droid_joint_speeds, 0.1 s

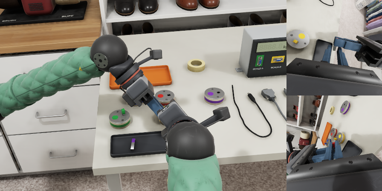R joints 78 -12 -80 84 -103 35 -128, 574 594 101, -7 91 -41, 63 -28 -73, 7. L joints -31 63 54 128 -94 75 -149, 547 593 91, 63 -27 -72, 8 -91 41, 20. Torso joints 438. Camera 552 14 585, -8 80 -59, 100 6 -5

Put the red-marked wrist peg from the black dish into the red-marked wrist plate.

[0.00, 0.00, 0.00, 0.00, 0.00, 0.00, 0.00, 1.00, 0.01, -0.05, 0.19, 0.04, 0.10, 0.17, -0.01, 0.82, -0.004]
